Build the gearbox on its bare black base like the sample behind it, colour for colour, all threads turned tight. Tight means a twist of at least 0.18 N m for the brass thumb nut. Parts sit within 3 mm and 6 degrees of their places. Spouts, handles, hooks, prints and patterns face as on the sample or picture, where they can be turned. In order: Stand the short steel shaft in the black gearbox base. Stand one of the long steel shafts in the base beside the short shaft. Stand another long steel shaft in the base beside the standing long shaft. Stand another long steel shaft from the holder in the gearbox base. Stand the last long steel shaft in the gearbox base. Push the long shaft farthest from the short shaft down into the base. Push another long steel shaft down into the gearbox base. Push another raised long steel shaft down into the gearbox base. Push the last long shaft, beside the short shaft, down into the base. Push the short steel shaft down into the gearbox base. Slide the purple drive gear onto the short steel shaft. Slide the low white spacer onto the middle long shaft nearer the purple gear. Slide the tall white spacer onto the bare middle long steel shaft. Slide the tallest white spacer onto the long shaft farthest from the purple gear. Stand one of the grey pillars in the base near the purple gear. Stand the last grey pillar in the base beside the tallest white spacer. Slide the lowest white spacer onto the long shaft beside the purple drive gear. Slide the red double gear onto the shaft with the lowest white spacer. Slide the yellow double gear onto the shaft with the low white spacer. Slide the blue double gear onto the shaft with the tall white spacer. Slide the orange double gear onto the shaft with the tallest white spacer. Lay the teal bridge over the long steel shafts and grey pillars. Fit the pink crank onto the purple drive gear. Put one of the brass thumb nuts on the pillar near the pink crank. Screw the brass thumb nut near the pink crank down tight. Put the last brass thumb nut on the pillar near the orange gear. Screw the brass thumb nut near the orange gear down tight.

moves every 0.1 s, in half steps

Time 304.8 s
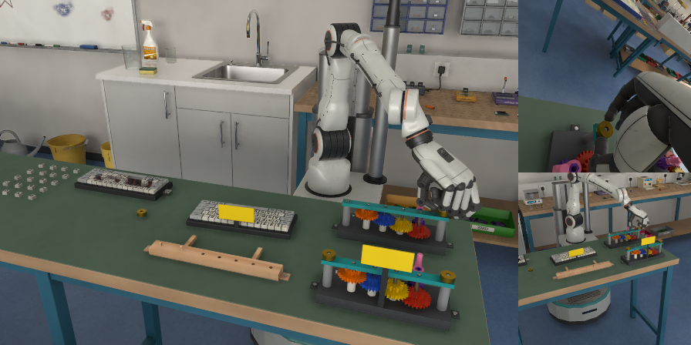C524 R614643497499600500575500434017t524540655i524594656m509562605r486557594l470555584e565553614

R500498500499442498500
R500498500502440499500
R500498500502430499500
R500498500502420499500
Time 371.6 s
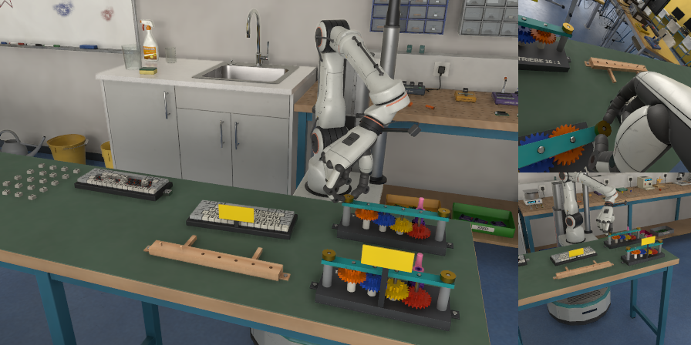C524 R558642517501600499407500463011t526543655i525587656m509564589r485561579l469559572e560552635

R501500502503602501500
R501498502504600500500
R501498502504600498500
R503500501504602498500
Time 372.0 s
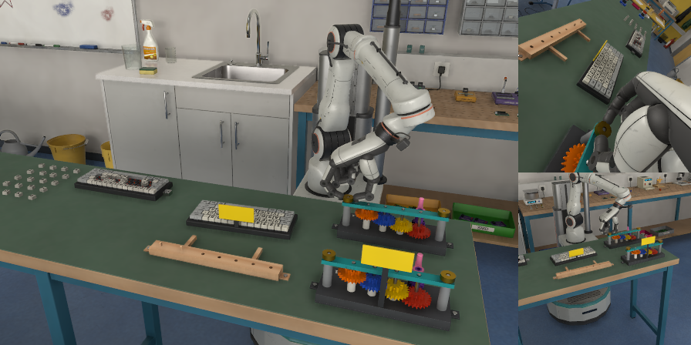C524 R559642517499600499407500538011t525543655i525587656m509564589r485561579l469559572e566553611

R503500501504602498500
R500498500503602496500
R500498500501602497500
R500498500501600497500
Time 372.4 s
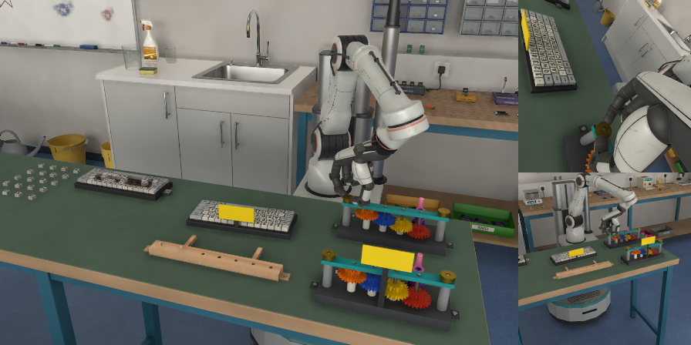C524 R559643517498600499460500592011t525543655i525586656m509564589r485561579l469559572e567558592

R500498500500600496500
R498498501500568496500
R499498503501526497500
hold
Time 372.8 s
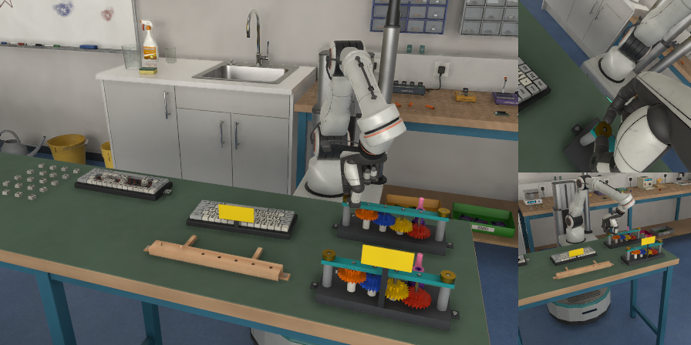C524 R560643516498600501500499600011t524543655i525586656m509564589r485561579l469559572e563561585

R497498504
Rt502508497i501494497
R497498504498496496500t500504499i500497499
R497498504498494496500t500499500i500501500
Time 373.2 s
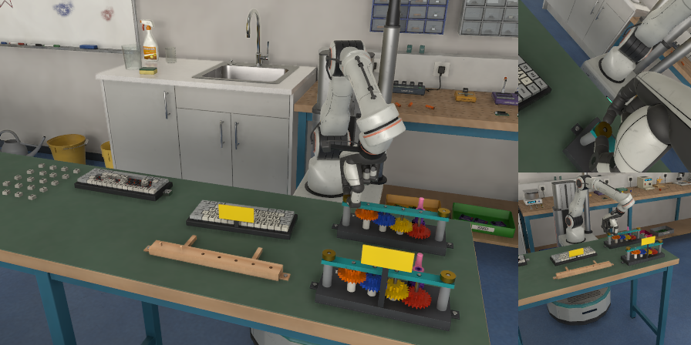C524 R560643516499600500499500600012t524542655i525587656m509564589r485561579l469559572e563561586

R499498503499490498500
R499498503500486500500t501499500i500502500
R497498504500456500500t501498500i500502500
R496498506499416498500t500496500i500504500
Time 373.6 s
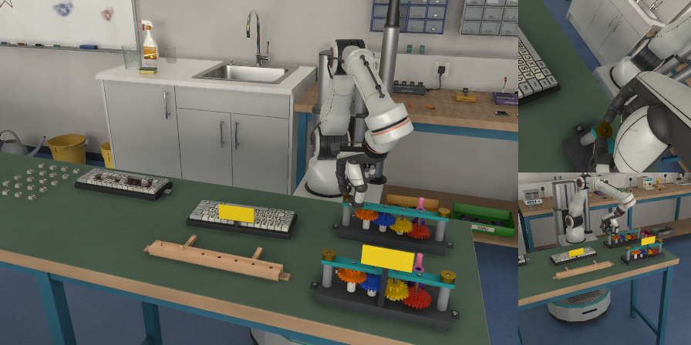C524 R559643517500600500473500596016t525539655i525589657m509564589r485561579l469559572e564561587

R496498506500394500500i500503499
R496498506498390501500t499499500i499503500m500499504r500499502l500499502
R496498502498392501500t500502500m500499508r501495505l500497507
R496496502498390501500m500499508r501499507l500498505
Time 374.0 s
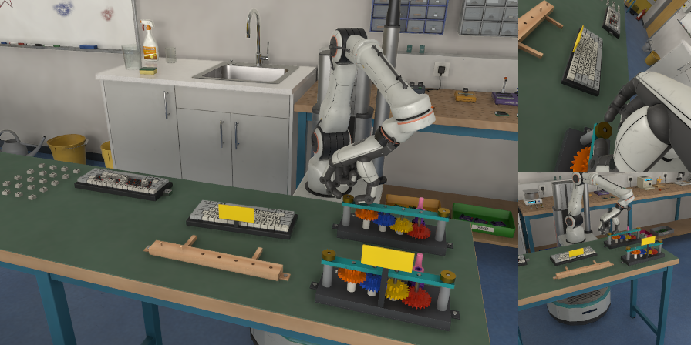C524 R559643517501600500411500546018t524538655i524593657m509562595r486558583l468557576e567555602

R495496503499390503500m499500509r501499505l501497505
R495498503498390501500m499500508r499502506l502499506
R496498502498392501500r499501505
R498498501497396499500r499500503l501501504
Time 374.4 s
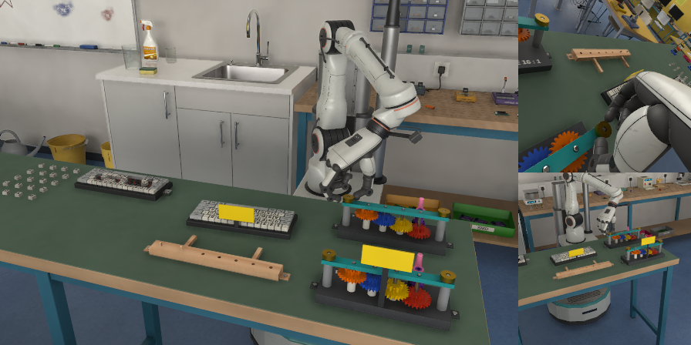C524 R558643517500600502406501466017t524539655i524594657m508562604r486559591l470555583e562552626

R497498499497404499500m500500502r500499502l500500502
R497496499496416500500
R500496500496422500500r500499502
R498496501496436497500
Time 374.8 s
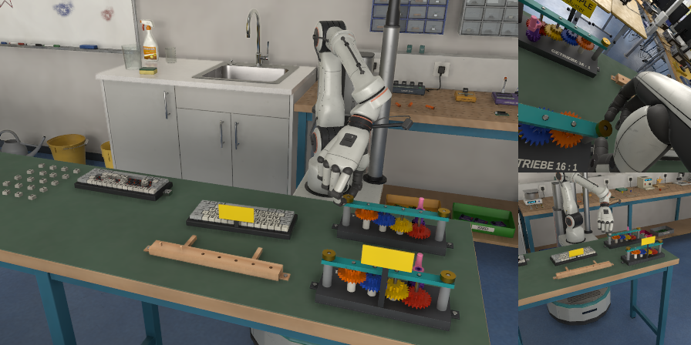C524 R558643517499600502439501421017t524539655i524594657m509562605r486558592l470555584e560554645

R497498499496448497500r500499502
R497498499497456499500r500499501
R499498498497458499500
R499498498496458497500
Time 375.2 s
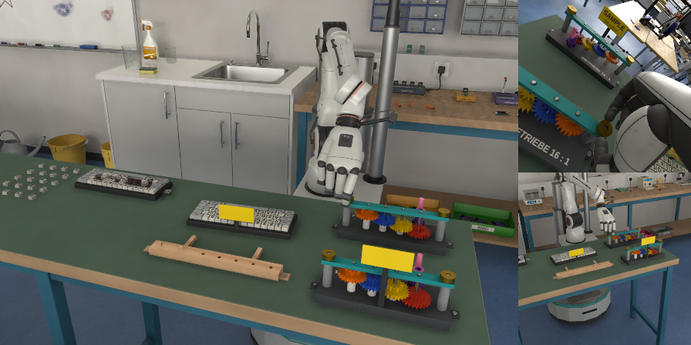C524 R558643516499600501475501403017t524539655i524594657m509562605r486557594l470555585e563555650

R497498499497458499500
R497498499497458499500
R498498496499458498500
R498498496499458498500
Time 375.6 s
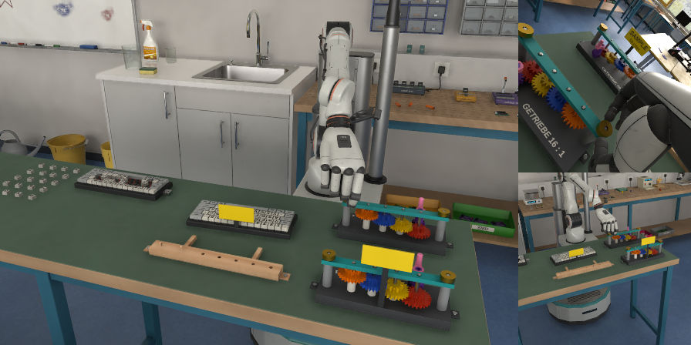C524 R558642516499600501508501400017t524539655i524594657m509562605r486557594l470555584e566555649

R499498498499458498500
R499498498499456498500
R499498498499452498500
R499498498501448497500
